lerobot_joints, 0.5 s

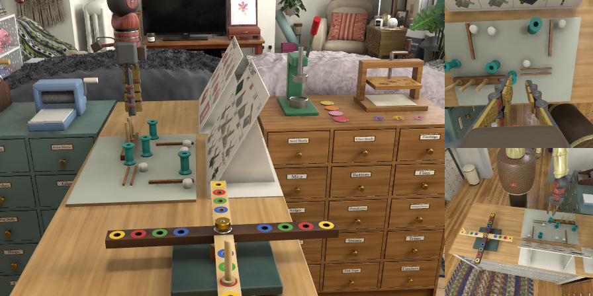R joints -40 29 37 87 -1 25 40, 458 353 189, 1 -1 -100, 2 -100 1, 27. Torso joints 429. Base. Camera 659 -956 574, 3 93 -37, 100 -4 -1
{"j1.pos": -39.8, "j2.pos": 29.5, "j3.pos": 37.4, "j4.pos": 87.4, "j5.pos": -1.3, "j6.pos": 25.4, "j7.pos": 39.8, "grip.pos": 20, "t1.pos": 428.7, "forward.pos": 0.0, "left.pos": 0.0, "turn_left.pos": 0.0}

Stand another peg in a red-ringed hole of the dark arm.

{"j1.pos": -50.1, "j2.pos": 37.2, "j3.pos": 34.7, "j4.pos": 78.8, "j5.pos": -0.2, "j6.pos": 28.8, "j7.pos": 49.2, "grip.pos": 20, "t1.pos": 428.7, "forward.pos": -0.1, "left.pos": 0.0, "turn_left.pos": 0.0}
